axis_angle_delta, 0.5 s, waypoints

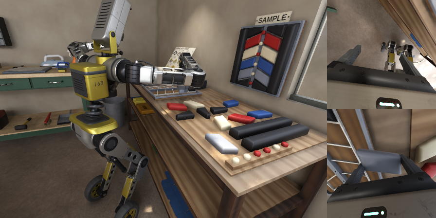R 467 -239 84, 2 3 -100, -49 -87 -3, 99. L 302 296 158, 0 0 -100, 0 -100 0, 110. Base. Camera -452 -774 364, 73 56 -39, 61 -79 3

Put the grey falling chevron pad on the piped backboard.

right position: -1.2 13.9 0.2; rotation: 0.95 -0.30 0.07 1.6; gripper: 8.9
left position: 0.0 0.0 0.0
base: 0.0 0.0 0.0
